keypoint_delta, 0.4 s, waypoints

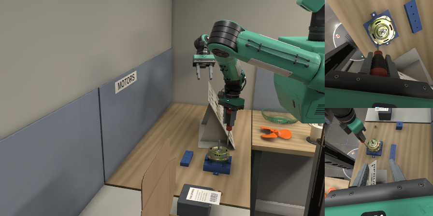R 215 350 1504, 0 74 -67, -100 0 -1, 50. L 304 509 1290, -4 100 -3, -59 -1 81, 29. Base. Camera 1563, 0 32 95, 100 0 0

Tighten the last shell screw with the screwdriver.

R500500500 L500499500514501455497501534 B500500500
